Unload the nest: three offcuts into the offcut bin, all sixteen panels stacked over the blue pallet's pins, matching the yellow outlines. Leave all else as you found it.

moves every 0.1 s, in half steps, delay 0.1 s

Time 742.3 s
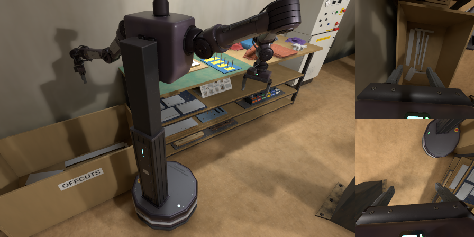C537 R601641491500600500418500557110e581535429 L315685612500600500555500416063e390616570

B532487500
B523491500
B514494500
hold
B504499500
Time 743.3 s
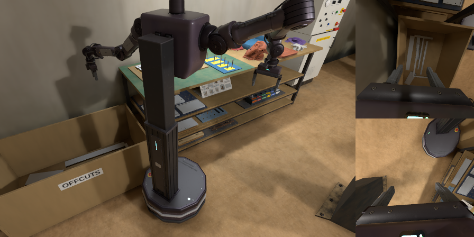C537 R616640504500600500418500557110e598535442 L330685625500600500555500416063e407617583

B537493500
B541492500
B545492500
B549491501
B552491501
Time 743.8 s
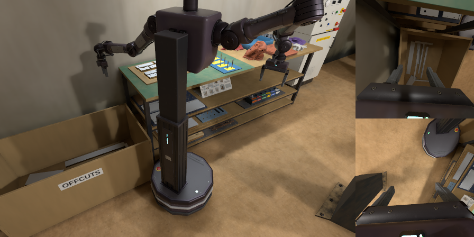C537 R633640521500600500418500557110e615535459 L347685642500600500555500416063e424616600

B555490500
B557490500
B558489500
B559489501
B560489500
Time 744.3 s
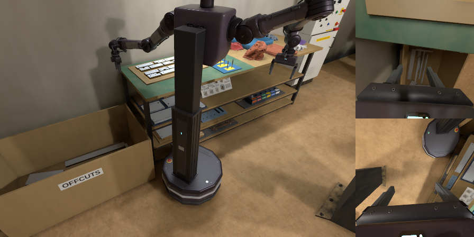C537 R656640544500600500418500557110e638535481 L370685664500600500555500416063e446616622

B560489500
B559490500
B557490501
B554490501
B552490500
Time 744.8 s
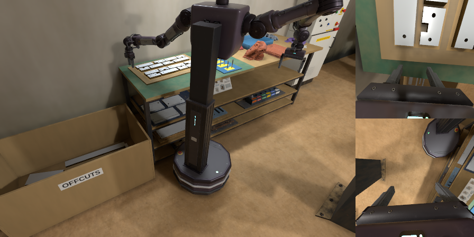C537 R679640567500600500418500557110e661535505 L393685687500600500555500417063e469616645

B549491500
B546492500
B542493501
B538493500
B533494500
